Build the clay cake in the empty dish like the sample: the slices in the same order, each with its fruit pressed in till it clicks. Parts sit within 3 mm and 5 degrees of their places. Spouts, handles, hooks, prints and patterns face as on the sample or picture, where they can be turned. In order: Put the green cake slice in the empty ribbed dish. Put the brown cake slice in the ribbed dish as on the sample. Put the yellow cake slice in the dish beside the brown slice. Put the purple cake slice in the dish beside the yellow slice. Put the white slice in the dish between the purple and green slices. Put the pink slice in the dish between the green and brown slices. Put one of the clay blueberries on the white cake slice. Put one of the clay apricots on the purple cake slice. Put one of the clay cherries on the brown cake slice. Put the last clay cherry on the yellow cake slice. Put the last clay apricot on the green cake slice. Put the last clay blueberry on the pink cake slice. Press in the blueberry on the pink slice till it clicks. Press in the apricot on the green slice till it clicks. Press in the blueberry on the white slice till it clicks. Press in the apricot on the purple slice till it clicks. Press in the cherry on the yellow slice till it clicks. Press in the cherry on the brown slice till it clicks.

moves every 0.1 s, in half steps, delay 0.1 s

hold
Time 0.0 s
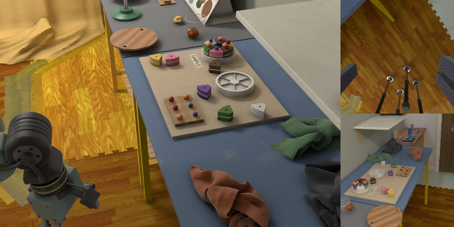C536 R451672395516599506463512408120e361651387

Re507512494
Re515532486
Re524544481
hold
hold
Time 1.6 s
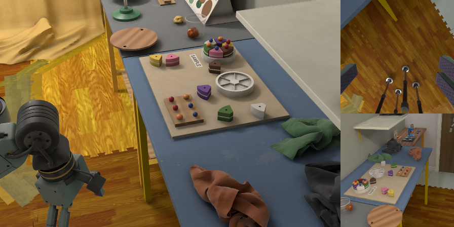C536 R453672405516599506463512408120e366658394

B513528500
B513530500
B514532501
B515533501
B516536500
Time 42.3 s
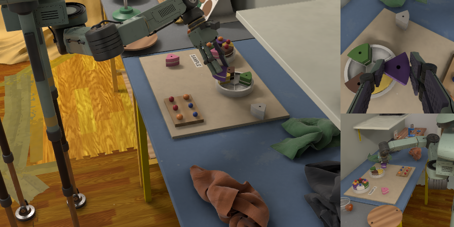C536 R540697593549576456433500425041e448652553

R526502505499488498500
hold
R500502500
hold
hold
hold
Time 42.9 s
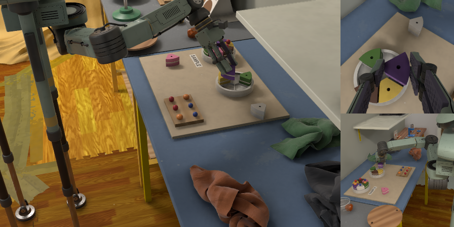C536 R545697595552575460439500421041e450655554

R500506500
R500516500498498501500
R500530500
R500540500
R500538500
R500530500
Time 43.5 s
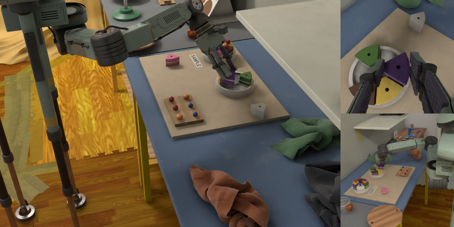C536 R545703594552575459440499420041e451657553

R500522500
R498516501
R500508500
R500504500
hold
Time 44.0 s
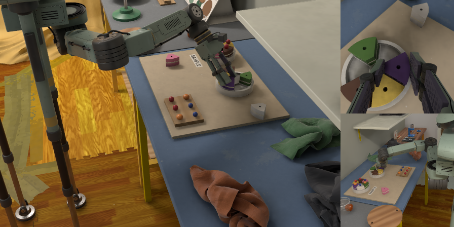C536 R545709595552575460440499420041e452660553

hold
R500500500500500500510
R500500500500500500508
hold
hold
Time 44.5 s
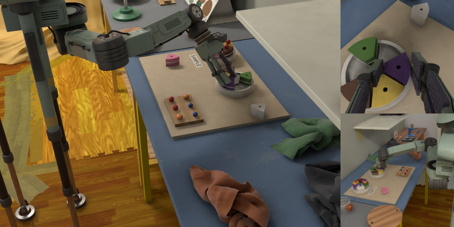C536 R545709595553575460440499420049e452660553

R500492500
R500478500
R502466493
R510464483500502500500
R524472465500506500505
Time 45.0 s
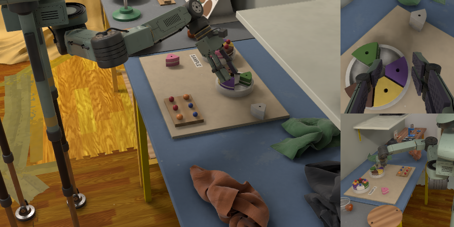C536 R545704594552575459439499420050e451658553

R539486442499510498500
R547498426499514498500
R550500416499516498500
R552506416497516497500
R551518418497514497500
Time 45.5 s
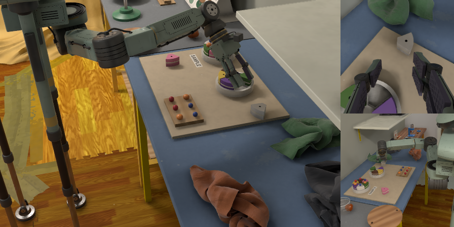C536 R556701575548574453431500428054e452658553

R542524431498512499500
R530522451499508498500
R518516473499504498500
R508508490
hold
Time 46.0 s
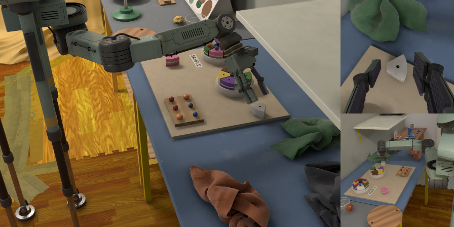C536 R565706562545574449425500434055e456663554

hold
R501514498
R505528495
R507534494
R507530494
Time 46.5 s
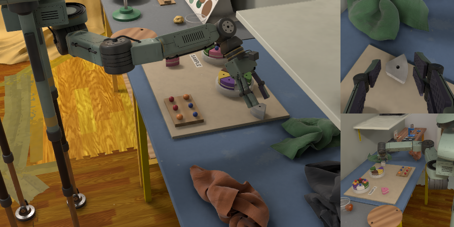C536 R566710561545573449425500434055e456664554

R503518497
R501508498
hold
R500502500
R500500500500500500479
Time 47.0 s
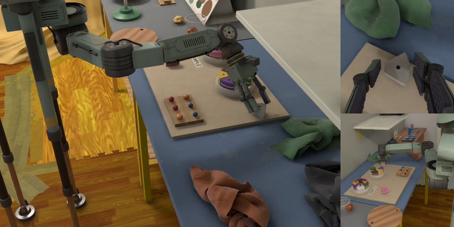C536 R567714560545573449425500434055e457667554

hold
hold
hold
hold
hold
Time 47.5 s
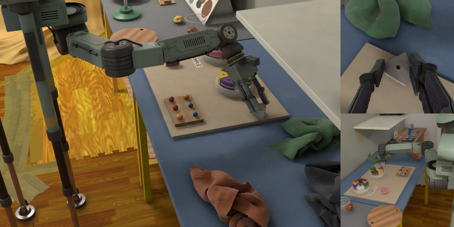C536 R567714560545573449425500434042e457667554

hold
hold
R498482501
R499460502
R496438509500492500490
R494426516500482500500
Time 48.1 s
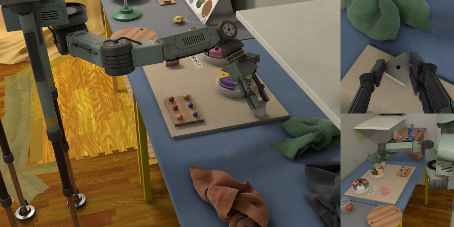C536 R566710560545573449425500434041e456665554

R490434523500474500500
R485456531500468500500
R486480533500464500500
R486492533500462500500
R488500532500462500500
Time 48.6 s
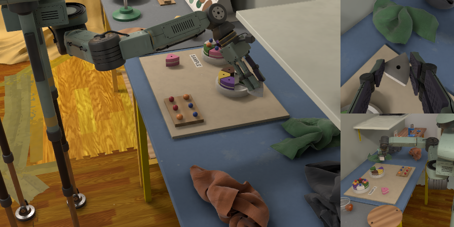C536 R563696567556573462444500417041e448659551

R486502533500462500500
R486500533500464500500
R486500533502464499500
R488502532502464499500
R490500532500464500500
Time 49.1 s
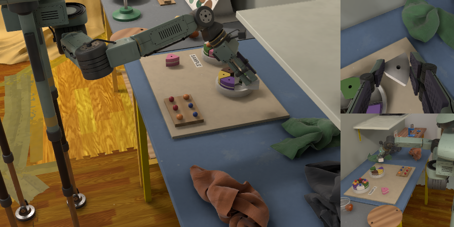C536 R559696576566573483476500403041e439663545

R488500532500464500500
R488500532500462500500
R487500530501462502500
R488502532501464502500
R490504532500464500500
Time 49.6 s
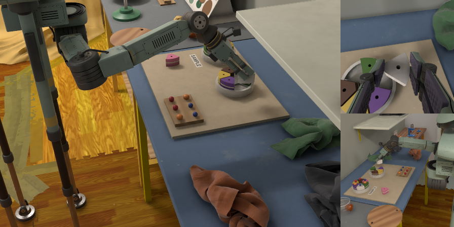C536 R556696585568573507511499401041e435669542

R491506529500466500500
R493506522500474500500
R494506516500482500500
R496504507
hold
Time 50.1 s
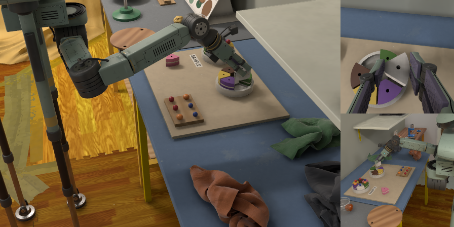C536 R554697592564573525537499407041e435675542

hold
R502508499500498500500
R502516499500496500500
R500530500
R500538500
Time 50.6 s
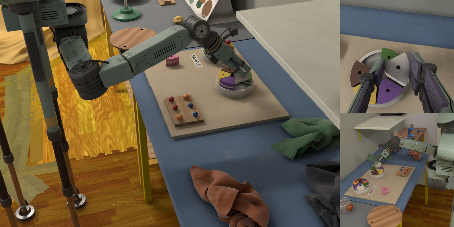C536 R554699592563573526539499408041e435677541

R500538500
R500532500
R499522498
R499516498
R500510500
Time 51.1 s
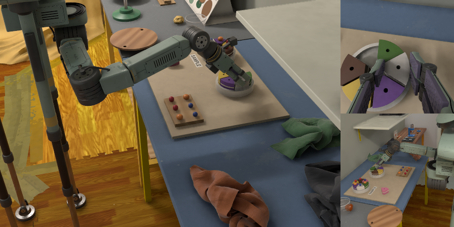C536 R554708592563573526539499408041e434682541

R500504500
R500502500
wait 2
R500502500500500500510
R500502500500500500508
hold
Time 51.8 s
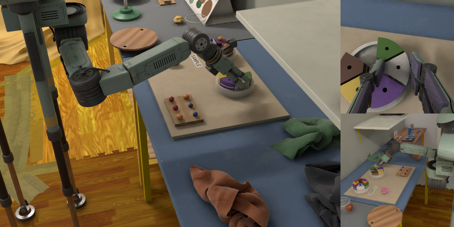C536 R554709592563573526539499408041e434682541

hold
hold
hold
R500488500
R500470500
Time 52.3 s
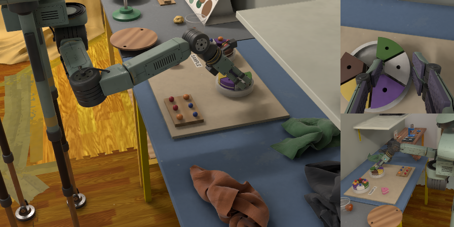C536 R554709592563573526539499408049e434683541

R492456508499500502505
R478454520498500507500
R460462537495502514500
R439480558491502521500
R424492574489502528500
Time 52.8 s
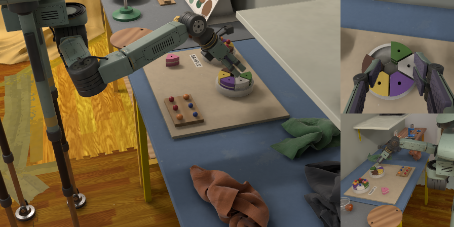C536 R547699598558578524538500408054e434674542

R419498577489504528500
R418500575489504528500
R418500575489502530500
R420498575491502529500
R421498577491504529500e544464534
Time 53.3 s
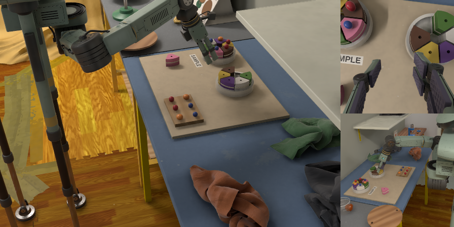C536 R525698618536592513536499407054e439657547

R421502577489504530500e557482537
R421506577489502530500e565498537
R422518574491502529500e568508540
R426540571493502529500e562506539
R436550562494502524500e551502536
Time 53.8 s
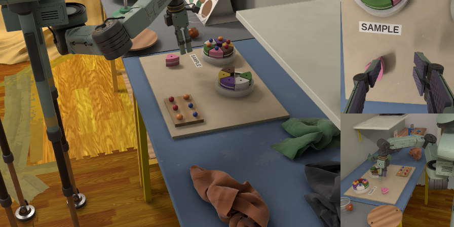C536 R504701639511599503532499405054e453652557

R455544543494502516500e539502529
R472532526497502511500e526504520
R488514511
hold
hold
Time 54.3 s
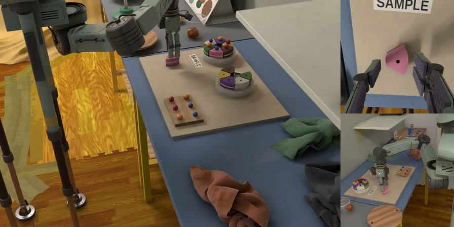C536 R495709647500600499531499405054e462652563

R500500500
R500508500
R500520500500498500500
R501530502
R501530502
R500522500
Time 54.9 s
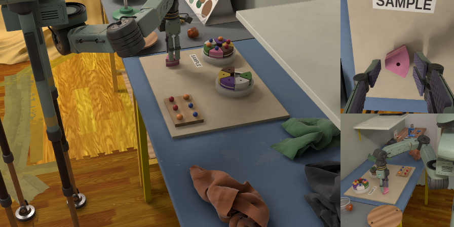C536 R495713647500600500532500405054e463654563

R499512498
R500506500
R500502500
hold
R500498500500500500479
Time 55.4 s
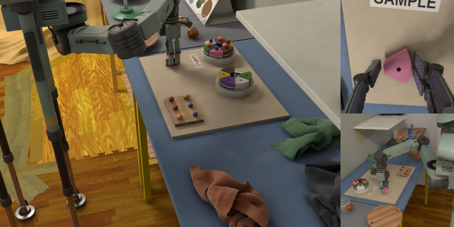C536 R495716647500600500532500405054e463656563

hold
R500500500
hold
hold
hold
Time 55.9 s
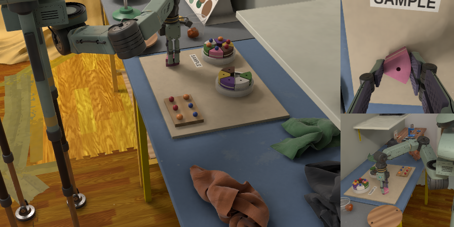C536 R495716647500600500532500405041e463655563

hold
hold
R502480499500500500490
R507456496500498500500
R525434485500490500500
R546424471500480500500
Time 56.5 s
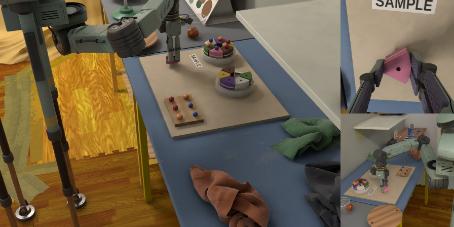C536 R496712647500600500533500405041e463654563

R569440457501472502500
R586462448500466500500
R593482445499462498500
R596494442499460498500
R594502442498462499500
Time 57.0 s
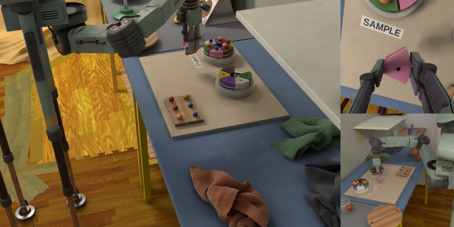C536 R515698635499600501557501418041e463655563

R598504439498462499500
R596502442499462498500e520498522
R596502442499460498500e522490527
R594504442499460496500
R589508446499464496500
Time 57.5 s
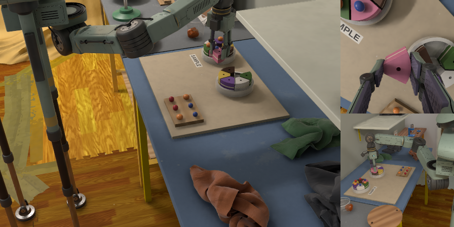C536 R541698619499600501583501444041e470657568

R571512456498472499500
R546510471498474499500
R524506488499448496500
R509504496499420498500
R502502499499406498500
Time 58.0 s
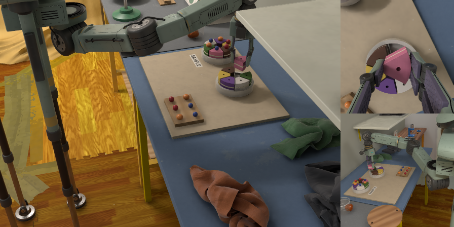C536 R557700609500600500597500477041e476660575

R501502502500406500500
R500500500500404500500
R500500500500406500500
R500500500500426500500
R500500500500446500500
